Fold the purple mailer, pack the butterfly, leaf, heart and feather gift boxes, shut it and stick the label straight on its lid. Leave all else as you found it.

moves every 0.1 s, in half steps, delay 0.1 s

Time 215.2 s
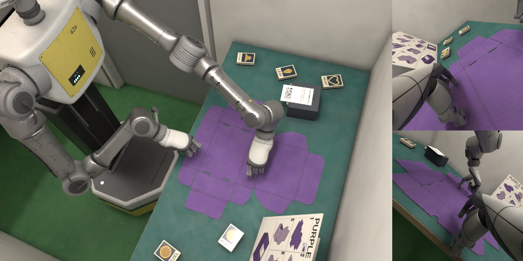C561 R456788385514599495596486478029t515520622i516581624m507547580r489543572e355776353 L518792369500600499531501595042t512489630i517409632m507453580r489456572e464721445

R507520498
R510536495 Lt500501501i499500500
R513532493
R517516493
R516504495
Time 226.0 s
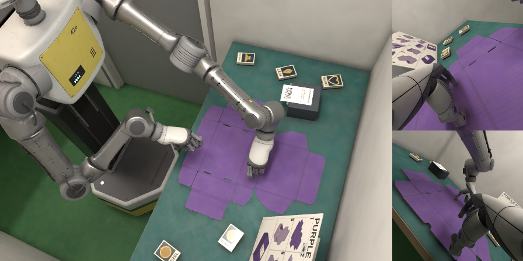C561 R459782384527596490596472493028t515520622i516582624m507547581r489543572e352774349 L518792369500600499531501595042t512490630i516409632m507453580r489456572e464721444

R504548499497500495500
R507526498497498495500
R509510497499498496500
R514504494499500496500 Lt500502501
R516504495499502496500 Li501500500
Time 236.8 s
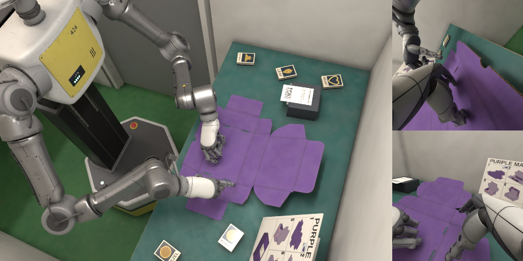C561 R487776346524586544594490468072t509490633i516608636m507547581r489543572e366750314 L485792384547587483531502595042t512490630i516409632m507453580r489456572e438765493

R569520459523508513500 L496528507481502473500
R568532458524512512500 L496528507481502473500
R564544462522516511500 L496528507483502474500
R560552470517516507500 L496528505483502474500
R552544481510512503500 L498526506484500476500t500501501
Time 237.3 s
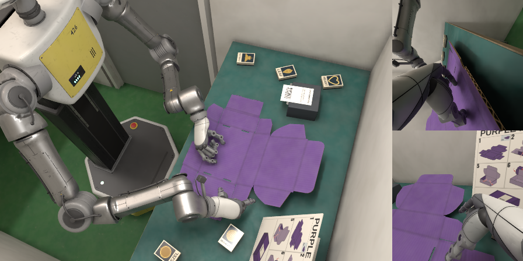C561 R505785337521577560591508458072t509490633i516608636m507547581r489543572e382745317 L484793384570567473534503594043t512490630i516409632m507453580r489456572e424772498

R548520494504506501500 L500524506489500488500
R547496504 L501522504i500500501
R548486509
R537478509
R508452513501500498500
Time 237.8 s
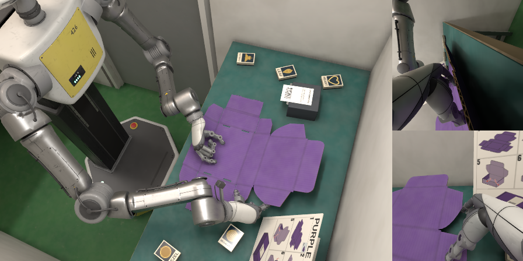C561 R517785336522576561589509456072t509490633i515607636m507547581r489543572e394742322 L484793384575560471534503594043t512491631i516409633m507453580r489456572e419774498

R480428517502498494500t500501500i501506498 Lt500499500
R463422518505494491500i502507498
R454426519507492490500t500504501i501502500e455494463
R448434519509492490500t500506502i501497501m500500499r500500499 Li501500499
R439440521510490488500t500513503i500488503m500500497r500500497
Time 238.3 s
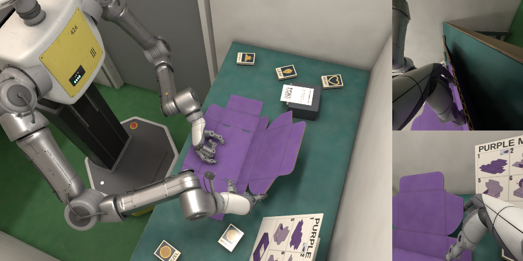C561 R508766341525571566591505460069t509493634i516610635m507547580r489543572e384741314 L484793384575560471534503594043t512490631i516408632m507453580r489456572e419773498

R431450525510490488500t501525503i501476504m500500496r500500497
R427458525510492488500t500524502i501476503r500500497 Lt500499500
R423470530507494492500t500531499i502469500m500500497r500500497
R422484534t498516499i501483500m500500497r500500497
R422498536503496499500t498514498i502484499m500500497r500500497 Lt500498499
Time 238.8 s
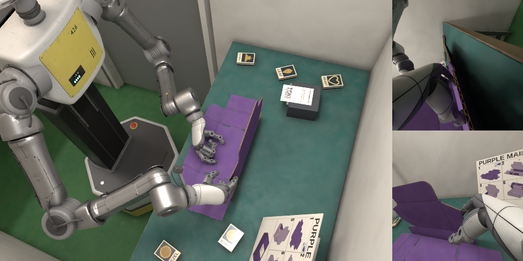C561 R490757347527565571593500464022t514525637i517580639m507547576r489543567e369744310 L484793384575560471534503594043t512490631i516408632m507453580r489456572e419773498

R423512537t496501500i501497500m500500497r500501497
R425524533t496504499i501493499m500500497r500501497 Li500501501
R428532530t496505499i500492499m500500497r500501497
R437536526t497508496i501489497m500500497r500501497 Lt500498500
R449536522t497505497i501494498m500500497 Lt500497500
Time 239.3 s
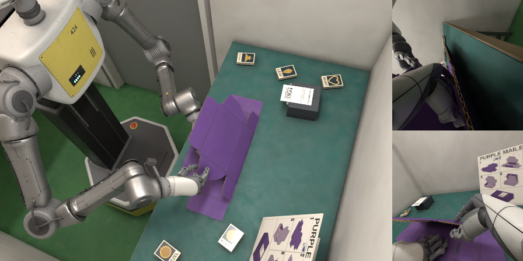C561 R470761355527564572594499465009t516533636i518570638m507547571r489545562e349751311 L484793384574560471534503594043t512490630i516408632m507453580r489456572e420773499

R459534517t497500496i500499496m500501498r500501499
R468530515t496493499i499507498m500501500r500501500 Li501501500
R476526511t497492499i499507498m500500502r500500501
R482522509t497487500i499511500m500500503r500500502 Li501502499
R490514505t497485501i499514501m500499503r500499503
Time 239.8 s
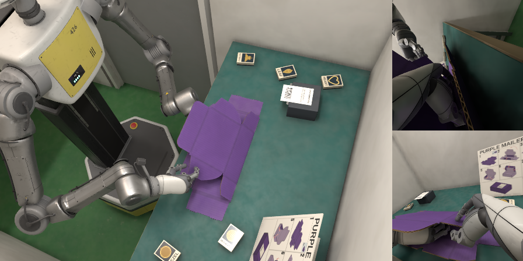C561 R460769359527564572594499466018t515528633i518576635m507548570r489546562e337755316 L484793384575560471534503594043t512490631i516409632m507453580r489456572e420773498

Rt497487501m500500504r500499504
Rt498493500
Rt499498500i499501500m500500503r500499503
Rt499500500
Rt499500500 Li501500501
Rt499500500
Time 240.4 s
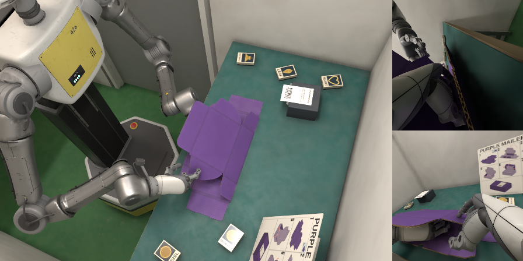C561 R460770359527564572594499466035t513516633i517587636m507547575r489544567e337755316 L484793384575560471534503594042t512490631i516409632m507453580r489456572e420773498

Rt499500500
R502502501t499500500
Rt499500500
Rt499500500 Li500499500
Rt499500500 Lt500497500
Rt499500500
Rt499501500
Rt499501500
Rt499500500 Li500499500
Rt499500500
Rt499500500
Rt499500499
Rt499500499 Lt500499499
Rt499500500
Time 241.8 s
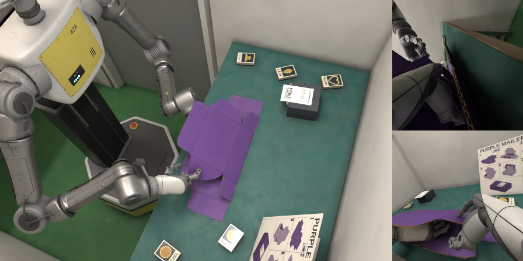C561 R460770359527564572594499466035t513516633i517587636m507547575r489544567e337755316 L484793384575560471534503594043t512490631i516409632m507453580r489456572e420773498

Rt499500500
Rt499500500
Rt499500500
Rt499500500
R505496497t499500500
R529474480t499500500
R553450458t499501500
R549448431t499501500 Li501500500
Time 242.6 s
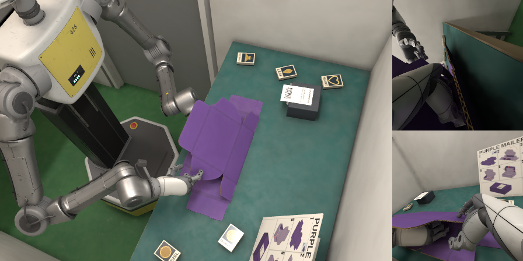C561 R465765354526564572594500466035t513515633i517587636m507547575r489544567e343751312 L484793384575560471534503594043t512490630i516409632m507453580r489456572e420773498

R527462420496500499500t499501500 L501520503497500510500
R493488462482498492500t499502500i500498500 L504516501502500526500e530490497
R467510517466498483500t499503500i500497500m500500499r500500499 L509514499509498545500e562476488
R455522549458498479500t499504499i500496499 L511512499514498555500t500497500e579464481
R454522555457498478500t499493497i499506496m500500505r500500504 L511512499516500557500
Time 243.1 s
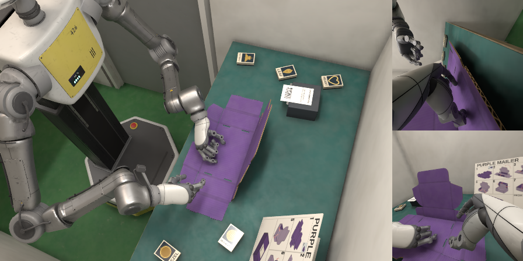C561 R464762347531573561594486468032t513518633i517585636m507547575r489544567e341747307 L485792384562575476532504595043t512490630i517408632m507453580r489456572e426771497

R454524555457498478500t500494495i500505494 L511514499514500557500
R456526553457498478500t500495495i500504495 L511512499512500554500t500498501
R462528555456498480500t501501495i500498495 L512504502514500550500t500499501i499501500
R468532557455498482500t501504495i500496495 L515492507511498545500t499501503i499499502
R478534558457498484500t501504495i500496495 L521480515510498537500t499503503
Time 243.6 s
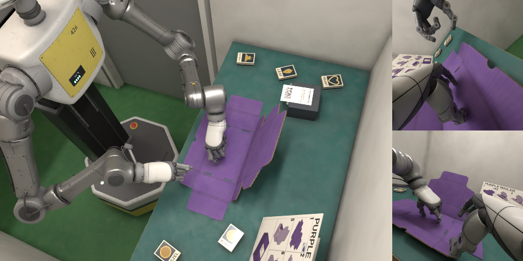C561 R454770359546584528589458481036t513514627i516587628m507547580r489544571e328762326 L487792384522597491530502595040t513487631i516409632m507453580r489456572e447758489

R485538560455500484500t501503496i500496496 L524470524510496528500t499505503i500498502
R495542561454502486500t501502498 L524470537514494517500t499506501i500496502
R504548562454502488500t500502499 L524480545518492510500t499503500i500498501
R511550560454502488500t500503502i500497500 L527488548520492504500t499505500i500496501
R512548556456502488500t500505503i501492499m500500497r500500498e495522610 L527492546518492503500t500501500i501500500
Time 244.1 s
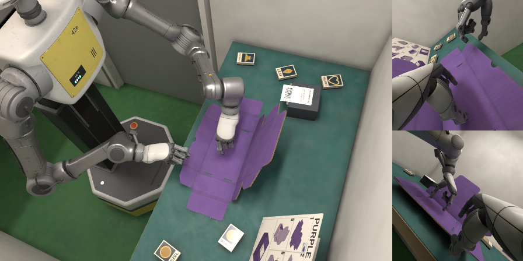C561 R453782375558581488581442504029t515519622i517581623m507547580r489544571e321776360 L493786395504600507524493597049t511494634i516404635m507453580r489456572e457749489

R505530537473502494500t500500499i500500501m500499500r500500501e498512566 L518502535514494502500t499504500i500497500
R500510515490500497500t500500498i500502500m500500501e499504523 L510514522510496501500t499506500i500494500
L503526509t499508500i500492500
R502500494i500502500 L499528502
R518506491 L497520501
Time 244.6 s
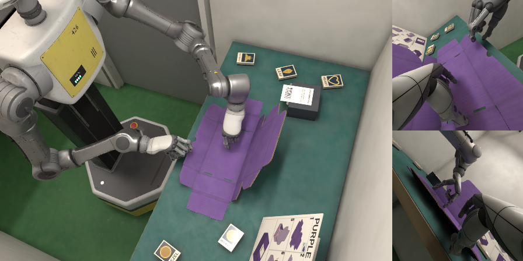C561 R454786379560577478580440511027t515521622i517581623m507547580r489544572e320777369 L496789400502599514521486597060t510502634i516397636m507453580r489456572e459747490

R538510487 Li500497500
R547498483
R545482483501500503500 L498514499i500497500
R544470480507500513500 Li500496499
R546464481509500524500 L496512499509498499500
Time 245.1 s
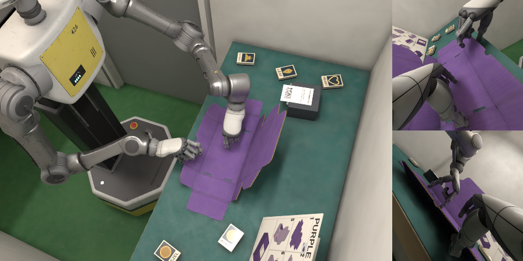C561 R464785376559578479581442511029t515519622i517581624m507547580r489544572e330778365 L496790400502599511521488597062t510503634i516397636m507453580r489456572e458748491

R552470483510500528500 L495508494518498497500i501496499
R556478482510500528500 L494504492529498494500
R554490481509500526500t501506500 L492502491536498492500
R552502483509500524500t502508500e585474462 L492502493538496493500i503496500
R545510485508500521500t502509500e570476470 L492502493536496492500
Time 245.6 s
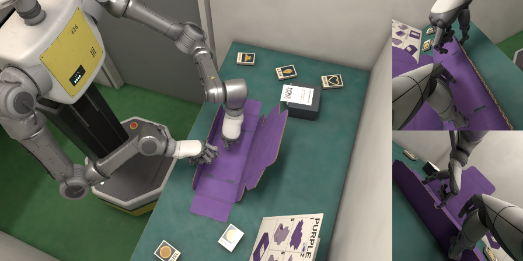C561 R477781371539591486592462506033t514515622i517581624m507547580r489544572e355774349 L496787399505596528518472594063t510503634i514395635m507453580r489456572e461745485

R536514486505500516500t502509500 L492504493535494494500i504497500
R521510492503500509500t502509500 L490508499529480503500i504496499
L487512502522462511500i504496499
Rt501507499 L484514505515452513500i504496499
Rt501506499 L484514505512450514500i505496499
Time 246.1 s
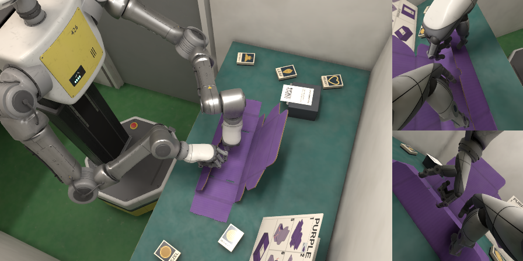C561 R482783369529595490596471505027t515521623i517581624m507547580r489544572e366770345 L494785397491589545496454589063t510503634i515396635m507453580r489456572e462741474

L484514505510450514500
L482514505507448513500i503495499
L480514504501448511500t500496500i501493499
Rt501504500 L480516504497448510500
Rt501503500 L480516504496448507500t500499500i501493499e462540507
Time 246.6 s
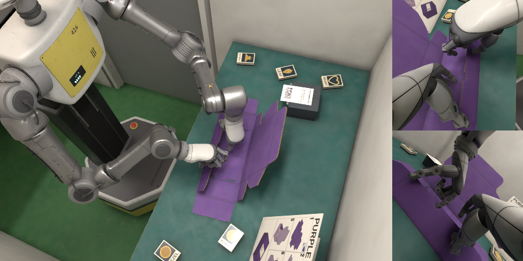C561 R482783369529595490596471505026t515523622i517581624m507547580r489544572e366770345 L490785397463587532460454579061t510502634i518396635m507453580r489456572e457747475

L480518502496448505500t500501500
Rt500501500 L479518500496448505500i500493499
L480518498496448505500i499494499
Rt500500499 L480516496499448504500i498494499e477524512
Rt500499500 L483516495501452504500e486514510
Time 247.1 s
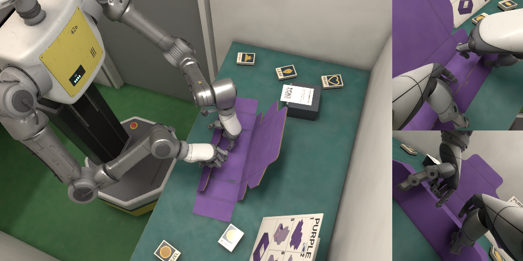C561 R482783369529595489596471505025t515523622i517581624m507547580r489544572e366770345 L486786395454589506430460559063t510503634i519395636m507453580r489456572e448756478

L489516496503470505500i497495498e491508501
Rt500499501
Rt500499501 Li496495498
Rt500498501
R498500499498498499500 L496514505506496508500i496496498
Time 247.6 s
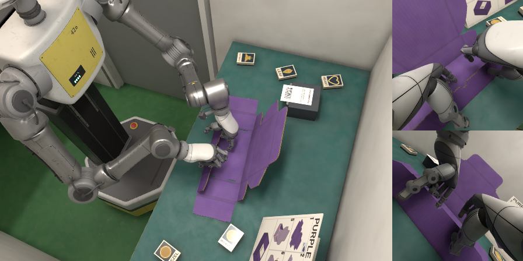C561 R482783369529595490596471505027t515522622i517581624m507547580r489544572e366770345 L484786393454589496421461546063t510503634i518394635m507453580r489456572e445759480

R490494499497488491500 L496514501506486508500i496496498
R480486498495478482500 L492516498505474506500i495496498e495502494
R460482502495482477500 L490514497505468506500i495496499e501500503
R441484502495492477500t500498501i500502501 L490514497505468506500i495496499e499500497
R439480475499490491500 L490514497504468508500i495496499e499500496
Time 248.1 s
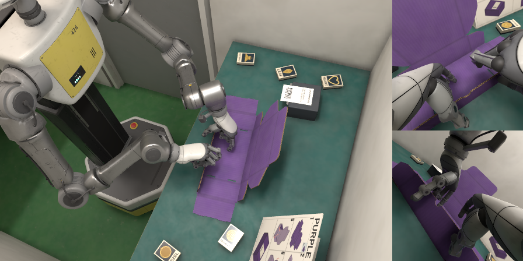C561 R477780369542590490590460517029t515519622i517581624m507547580r489544572e358770340 L483786391455588488414460532063t510503634i517394635m507453580r489456572e445759480

R445474441503480509500 L490514497504468508500e503498497
R452474426502474521500t499497502i499503502 Li495498499e505496497
R457476430498470527500t500498502 L499516504505492506500i495499499
R462480446489464528500t499497503i499504503 L498516508504496508500
R465486464482462530500t500499501i500501501 Lt500498501i495498499
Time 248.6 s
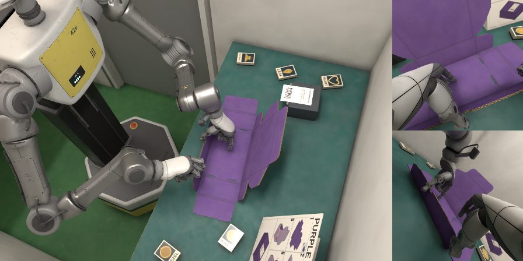C561 R463775354532595496589471536035t514516625i516586626m507547580r489544572e347755315 L483786389458589481410461517065t510505633i516394635m507453580r489456572e445759481

R467490473478460531500t499497502i500503503 Li495499499
R469494473478458531500t500499501i501500501 Lt500497501
R469494473478458531500t499497504i500503504 Li497500500
R470498476478462529500t500499501i501500501 Lt500493501i499506501m500500499r500500499
R480518483483472522500t500498502i500502503 Lt500488502i500511502m500500496r500500497
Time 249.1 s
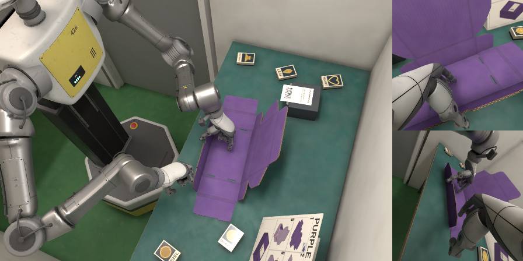C561 R453773345510598484573504568040t513513629i516590630m507547580r489544572e354725294 L483786389457588481410460517065t510505634i517394636m507453580r489456572e445759481

R490540491489482515500i500501501 Lt500485502i499514502
R499558496t500498501 Lt500491501i499509501m500500497r500500497
R504562499t500499501 Lt500495501m500500497r500500497
R511542499 Lt499496500i499506500m500500497r500500497
R522514496 Lt499498499i498504500m500500497r500500497
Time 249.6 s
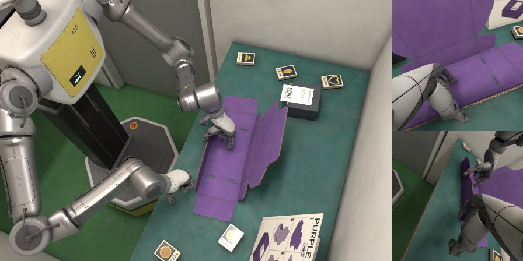C561 R452786343503597478564515575042t512511630i516591632m507547580r489544572e359724293 L483786390457588481410460516054t511496635i518400636m507453575r489456567e445759481

R544498493 Lt499500499i498502500m500500497r500499497
R564492491503500499500 Lt499501499
R571494501511498497500 Lm500500499r500499500
R567498515521498494500 Lt499504500i499498500m500500502r500500502
R556504530528498492500 Lt499507499i499495499m500500507r500501506
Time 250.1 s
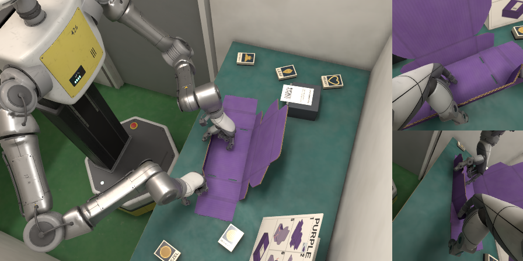C561 R466786341505599484563510577039t512511631i517586632m507547580r489544572e368725296 L483786390458589481410460516054t511496634i516398636m507453572r489455564e445759481

R548508542532498491500i499508500 L491516501i501497500r500501506
R537510556530498493500i499512500 Lm500500506r500501505
R523510566523498495500i499515500 Lt500501500
R503508576i499517499 Li504507502
R486504577i499518499 Li505510503
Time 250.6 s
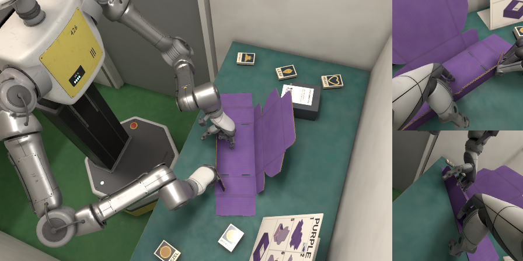C561 R474789356511599508561487578041t512511631i517590632m507547580r489543571e374732302 L483786390459589481409461515067t510503633i514386633m507453580r489456571e445759481

R478502562i499511499 Li505512503
R476504543i500498500r500501502 Li505514503
R485502522i500493501 Li504515503
R495500503i501492501 Li503514503
R515496465 Li501513503
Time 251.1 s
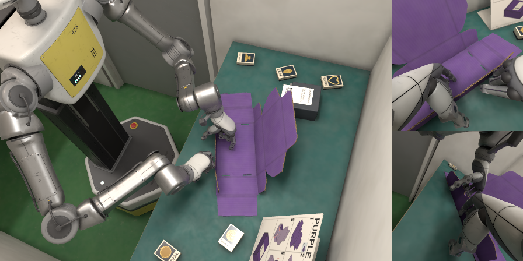C561 R471790365511599508562487578043t512511631i516593632m507547580r489543571e372736304 L484786390459589481409461515063t510503634i518394635m507453580r489456571e445759481

R535490427i500498500
R539480409 Li499509502
R533470408
R539456416 Li498505501
R551444424i498503500 Li498504500
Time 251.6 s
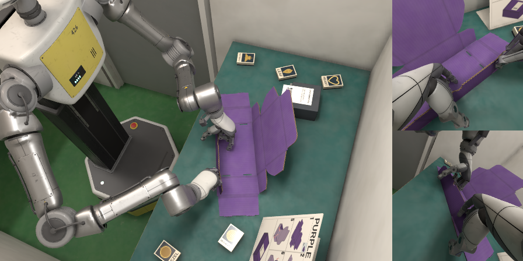C561 R479784343511599508561487578040t512511631i518588632m507547580r489543572e376726299 L483786390458589481410460516060t510503634i518399637m507453580r489456571e445759481

R560448437 Li498503500
R564462449i498506500 Li498501500
R568480465i500502500 Li498500500
R569492473
R572500478i500499500 Li497498499
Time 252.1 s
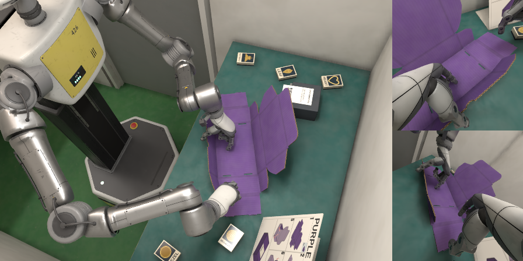C561 R495776331511599508561487578043t512511631i516592632m507547580r489543572e388720302 L483786390457588481410460516060t510503634i518400637m507453580r489456571e445759481

R569504482i500499500 Li497497499
R540518492 Li497497499
R510536501 Li497496499
R484562510 Li497495499
R473574513 Li497495498
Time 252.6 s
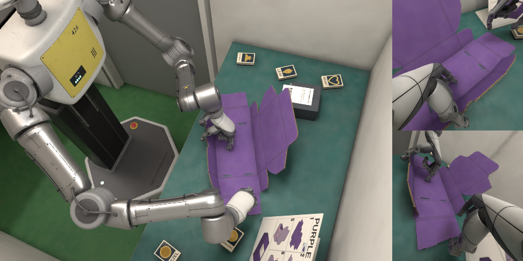C561 R505784328511599508561487578042t512511631i516591632m507547580r489543572e401722312 L483786389457588481410460516061t510503634i517398636m507453580r489456571e445759481

R480550510 Li497494498
R494516506
Li497494499
Li497493499
hold
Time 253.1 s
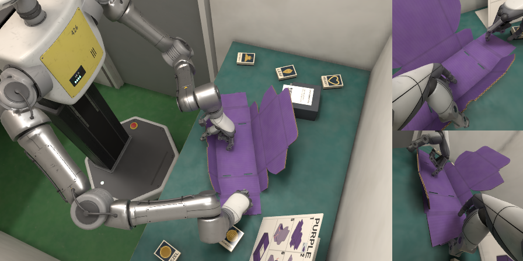C561 R502790330511599508561487578042t512511631i516591632m507547580r489543572e399726313 L483786389457588481410460516061t510503634i517398636m507453580r489456571e445759481

Li497492498
R499498504
Li497491497
hold
Li497490497
hold
Li497489497
R483494507
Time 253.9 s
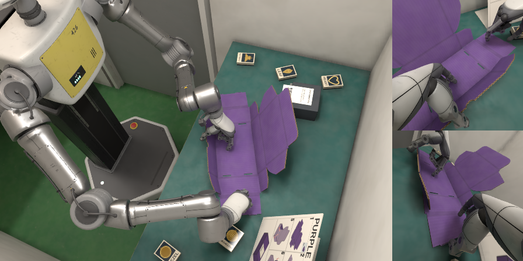C561 R502790330511599508561487578042t512511631i516591632m507547580r489543572e399726312 L482786389457588481410460516061t510503634i516397636m507453580r489456571e445759481

R455484515e454500465
R439478527e438500457 Li496488496
R440478544e444502466 Li496487496
R456484560502500501500e462504482
R475490572
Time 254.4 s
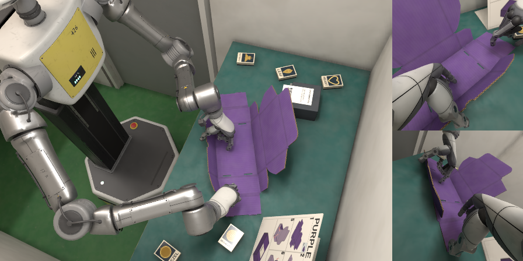C561 R491786335511599507562487578042t512511631i516591632m507547580r489543572e387726304 L482786389457588481410460517062t510503634i516396635m507453580r489456571e445759480

R495498576 Li497488496
R514506576
R530512564 Li497487496
R543514551
R546514535
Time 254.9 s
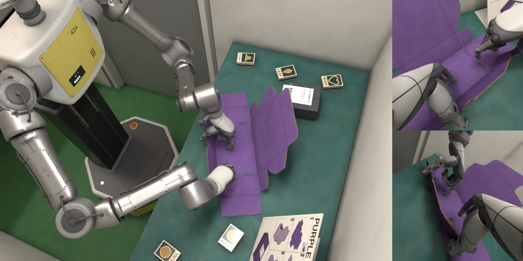C561 R491787353511599508562487578043t512511631i516591632m507547580r489543572e389729308 L482786389457588481410460517062t510503634i516396635m507453580r489456571e445759480

R541514523
R528508511 Li497486496
R513504504
R485494493 Li498485496
R450482478
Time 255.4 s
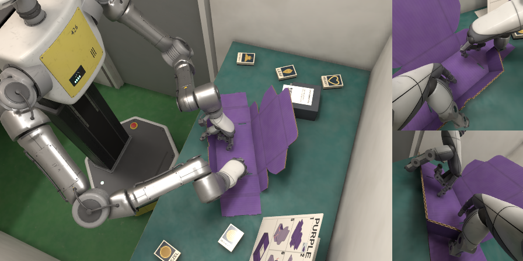C561 R500790358511599508562487578043t512511631i516591632m507547580r489543572e396731313 L482786389457588481410460517062t510503634i516396635m507453580r489456571e445759480

R435476452t500500499
R446480431
R462488419503508503500t501503497i500496497
R473498418506518508500t500504500i500496500m500500499r500500499
R477502419507526513500t501513499i501488499m500500497r500500497e468484475 Li497485495
